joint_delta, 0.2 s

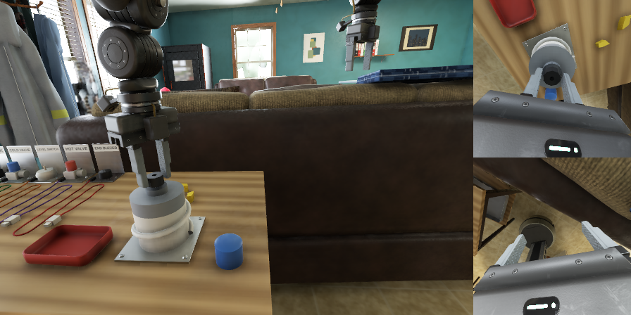R joints 138 39 -131 109 -72 32 152, 487 -334 316, 0 0 -100, 0 -100 0, 110. L joints 112 44 -127 102 -66 11 -23, 519 368 140, 0 0 -100, 21 -98 0, 39. Torso joints 693. Camera 105 500 311, 74 -59 -33, -64 -77 -5

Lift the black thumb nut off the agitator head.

L501500499500500500220500
